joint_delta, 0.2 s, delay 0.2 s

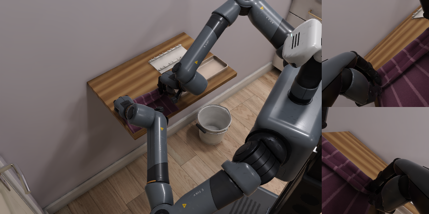R joints 108 45 -103 112 -126 81 -64, 531 -45 879, 24 -10 -97, 92 -30 26, 1, tips 17 38 122, 24 56 125, 6 55 124, -13 42 59. L joints 32 60 -42 121 34 -53 39, 601 132 877, 25 -9 -97, -86 44 -26, 0, tips 17 -42 121, 25 -60 124, 6 -56 123, -13 -42 60. Torso joints 558. Base. Camera 61 722 1887, 34 -53 -78, -85 -52 -1

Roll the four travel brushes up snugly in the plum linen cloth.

R490545526485592439405552t500474501i502526499m500527501r500498507 L574512488486642407455553t500529502i502479500m500475502r500501507 B500500500
